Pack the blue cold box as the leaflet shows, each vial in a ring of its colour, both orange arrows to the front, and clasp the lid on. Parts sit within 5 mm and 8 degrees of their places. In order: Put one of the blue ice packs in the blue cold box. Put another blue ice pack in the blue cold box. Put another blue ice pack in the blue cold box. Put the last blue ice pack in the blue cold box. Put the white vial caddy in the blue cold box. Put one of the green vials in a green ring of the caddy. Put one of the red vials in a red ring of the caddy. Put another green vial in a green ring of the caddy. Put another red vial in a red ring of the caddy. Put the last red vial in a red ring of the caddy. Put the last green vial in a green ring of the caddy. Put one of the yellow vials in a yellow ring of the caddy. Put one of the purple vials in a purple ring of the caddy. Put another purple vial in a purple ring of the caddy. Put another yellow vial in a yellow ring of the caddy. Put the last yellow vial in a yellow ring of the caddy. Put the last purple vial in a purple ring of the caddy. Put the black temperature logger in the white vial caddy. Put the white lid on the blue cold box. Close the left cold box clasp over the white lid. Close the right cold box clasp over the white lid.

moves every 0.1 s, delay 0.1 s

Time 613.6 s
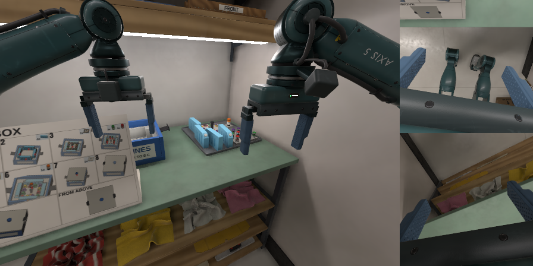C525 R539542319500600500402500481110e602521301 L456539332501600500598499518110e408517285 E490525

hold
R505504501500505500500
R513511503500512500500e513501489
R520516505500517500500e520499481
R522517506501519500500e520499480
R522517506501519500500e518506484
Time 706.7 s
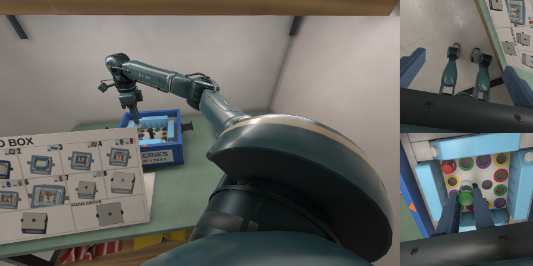C538 R432587382500600500474500597019e499546355 L394534263500600501551499586110e398512196 E441538

R494534500
R499529500
R501517500
hold
hold
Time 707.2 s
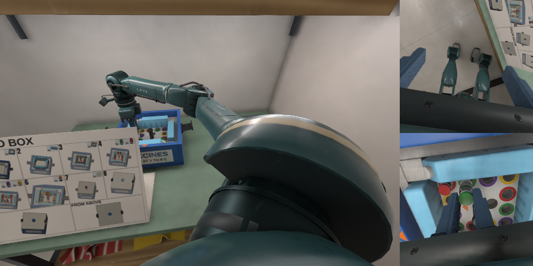C538 R430598381500600500474500597019e499551354 L394533263500600501551499586110e398512196 E441538

hold
R500506501
R501513502
R501516502
R501515501
R500515500
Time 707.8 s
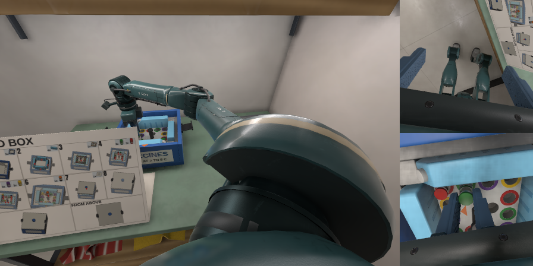C538 R430603382500600500474500597019e499553354 L394534263500600501551499586110e398512196 E441538

R500514499
R500509500
hold
hold
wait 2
R500500500500500500514
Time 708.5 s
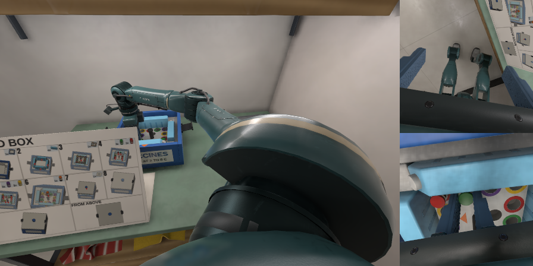C538 R430608382500600500474500597019e499555354 L394533263500600501551499586110e398512196 E441538

R500500500500500500504
R500498500
R500487500
R500474500
R505466500
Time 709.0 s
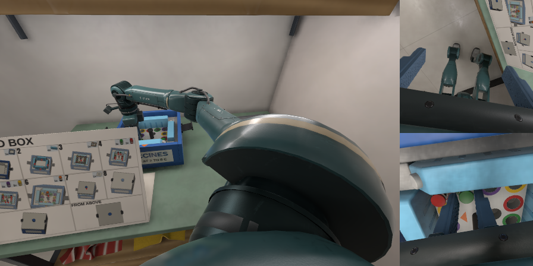C538 R430606382500600500474500597023e499554354 L394534263500600501551499586110e398512196 E441538

R513467501500500500508
R527477501
R540489501
R550497502
R554499502
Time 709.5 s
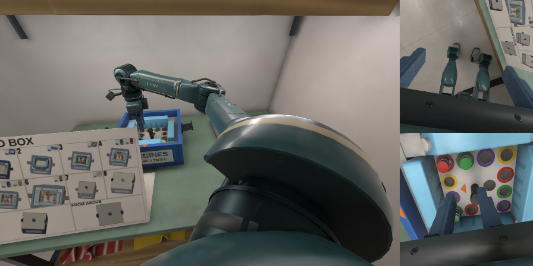C538 R440593382500600501474499597031e510550358 L394534263500600501551499586110e398512196 E441538

R556499502
R556499501499501500500
R556500501
R556500501
R555500501500500499500
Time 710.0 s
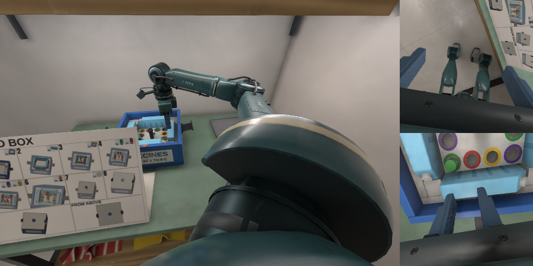C538 R469593383499600500475500597031e539548358 L394534263500600501551499586110e398512196 E441538

R556499501
R556499501
R556499501
R555499502
R555500501e539488473
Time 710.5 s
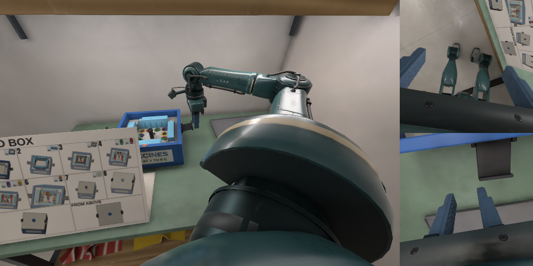C538 R498593383500600500475500597031e564541349 L394533263500600501551499586110e398512196 E441538

R556500501e536489471
R556499501
R556499501
R556499501500501499500
R556499501500501499500
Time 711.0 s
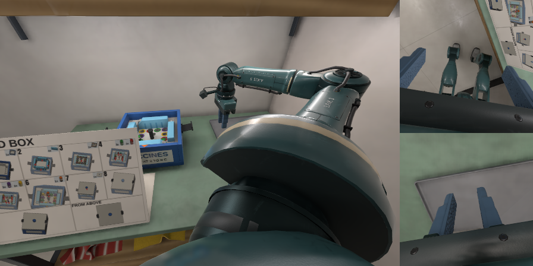C538 R527593384499600500475500597031e583535334 L394534263500600501551499586110e398512196 E441538

R556499501e520495471
R556499501e517497473
R556499501e514498476
R556499501e511498480
R556501500499500499500e509499482
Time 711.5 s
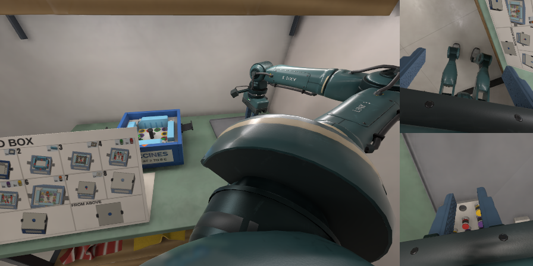C538 R557592385499600500476500597031e593531320 L394534263500600501551499586110e398512196 E441538

R555505500e507501486
R553511500e506504488
R547523501e504508494
R539534501e503513497
R526542500
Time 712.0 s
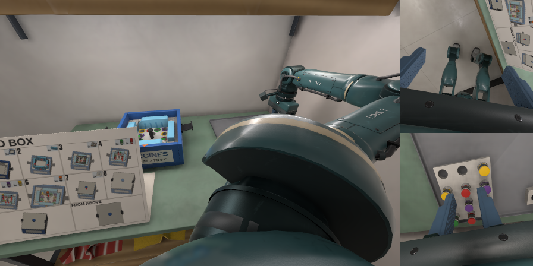C538 R584598385499600500476500597031e596533313 L394534263500600501551499586110e398512196 E441538

R515544500
R506538500
R502527500
R500514500
hold
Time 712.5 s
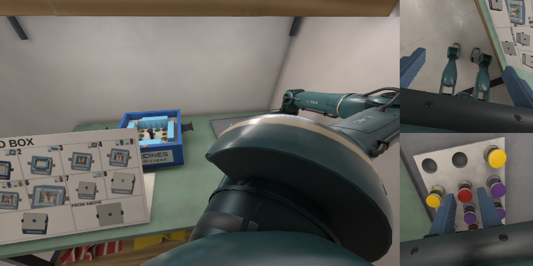C538 R592618385500600500476500597031e596540315 L394534263500600501551499586110e398512195 E441538

hold
hold
hold
R501500499
R501500498500500500481
R501501498
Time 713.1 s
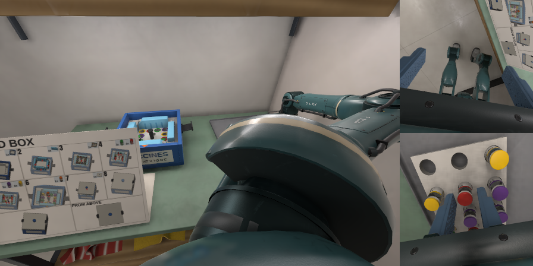C538 R592619385500600500476500597031e596540315 L394534263500600501551499586110e398512195 E441538

hold
hold
hold
hold
R500498500500500500492
R500486500
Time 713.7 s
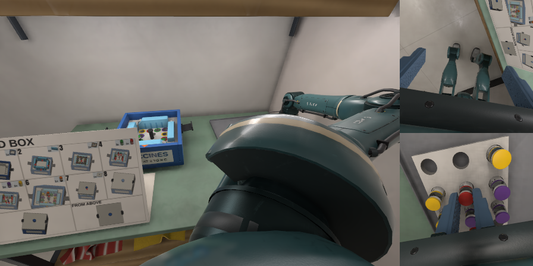C538 R592620385500600500476500597019e596540315 L394534263500600501551499586110e398512196 E441538

R498473500e502493494
R492465500e502491493
R482464500
R467472501500501500500
R454481501
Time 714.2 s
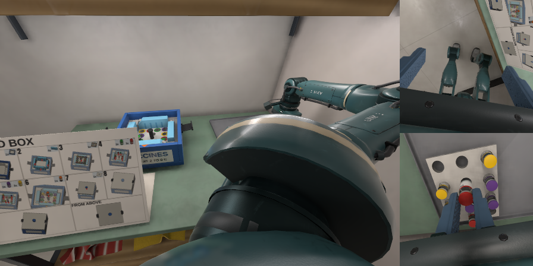C538 R587604385500600500476500597019e597535313 L394534263500600501551499586110e398512196 E441538

R446487501
R443489501e492498516
R443489501e490502520
R443488502e489503521
R444488501500501501500
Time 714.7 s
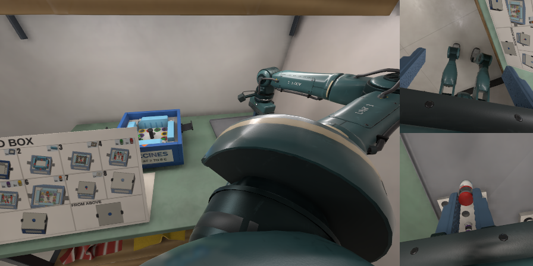C538 R559597385501600500477500597019e593532319 L394534263500600501551499586110e398512196 E441538

R443489501
R443489501
R443489501
R443489501
R443489501
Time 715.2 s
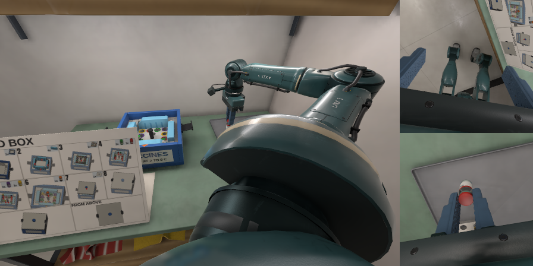C538 R529590385501600500478500597019e584534333 L394534263500600501551499586110e398512196 E441538

R444489501500501501500
R444489501
R443490501
R442493500
R443497501
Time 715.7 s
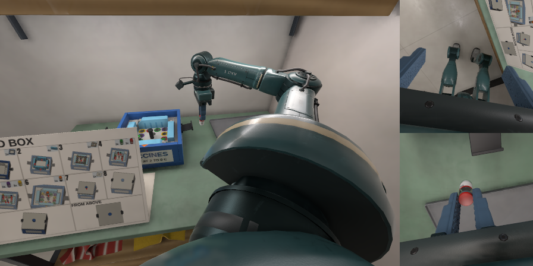C538 R500584386500600500478500598019e566540348 L394534263500600501551500586110e398512196 E441538

R443499501
R443500501500501500500e449509517
R443501500
R447502500
R454507500
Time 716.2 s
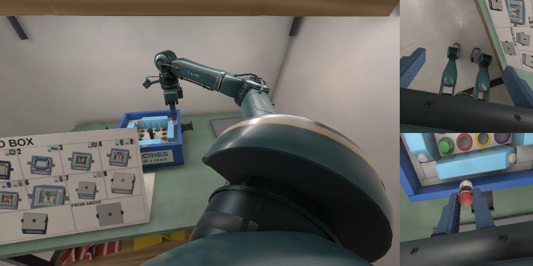C538 R470584386501600499479501598019e539546358 L394534263500600501551499586110e398512196 E441538

R468519501
R481530500
R493533500
R498529500
R501517500
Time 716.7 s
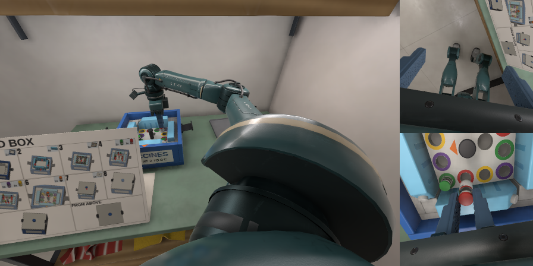C538 R458596386501600500479500598019e526551359 L394534263500600501551499586110e398512196 E441538

R501506500
hold
hold
R500507499
R501514499
R501517499
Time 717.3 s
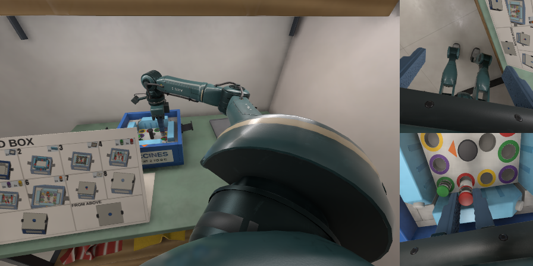C538 R458600386500600500479500598019e526553359 L394534263500600501551499586110e398512196 E441538

R500515500
R500515500
R500515500
R500510500
hold
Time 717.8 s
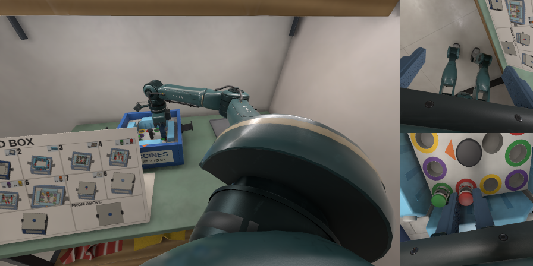C538 R458608386501600500479500598019e527555358 L394534263500600501551499586110e398512196 E441538

hold
R500500499500500500515
R500500500500500500504
hold
hold
R500498500
